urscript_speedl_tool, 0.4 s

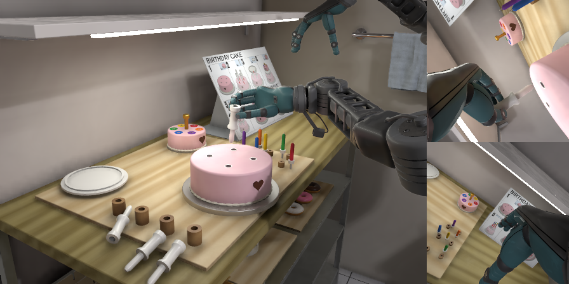R 281 116 1070, 0 100 0, -84 0 54, 96, tips 15 -12 123, 21 106 124, 4 106 125, -13 107 122. L 56 242 861, -88 14 -45, 46 0 -89, 14, tips 15 -30 124, 21 -59 125, 4 -60 125, -12 -56 122. Base. Camera 1288, 0 34 94, 100 0 0

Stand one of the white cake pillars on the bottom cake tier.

speedl(in_tool([0.000, 0.000, 0.000, 0.00, 0.00, 0.00]), a=5) # right
rq_move(0) # right
set_thumb([0.000, 0.000, 0.000]) # right
set_index([0.000, 0.000, 0.000]) # right
set_middle([0.000, 0.000, 0.000]) # right
set_ring([0.000, 0.000, 0.000]) # right
speedl(in_tool([0.012, -0.003, 0.000, -0.03, 0.04, 0.27]), a=5) # left
rq_move(254) # left
set_thumb([0.000, 0.000, 0.000]) # left
set_index([0.000, 0.000, 0.000]) # left
set_middle([0.000, 0.000, 0.000]) # left
set_ring([0.000, 0.000, 0.000]) # left
set_base([0.000, 0.000, 0.000])
